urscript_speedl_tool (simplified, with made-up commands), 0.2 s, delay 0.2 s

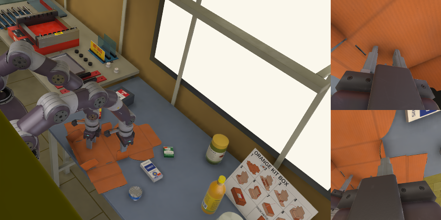R 12 1270 1117, 2 100 1, 51 0 -86, 0. L -159 1344 1197, 0 100 0, -24 0 -97, 39. Base. Camera 1358, 12 65 75, 98 -17 0

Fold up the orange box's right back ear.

right: speedl(in_tool([0.000, -0.083, 0.128, 0.00, 0.00, 0.00]), a=5)
right: rq_move(255)
left: speedl(in_tool([0.002, -0.001, 0.001, -0.01, 0.01, -0.01]), a=5)
left: rq_move(149)
set_base([0.000, 0.000, 0.00])
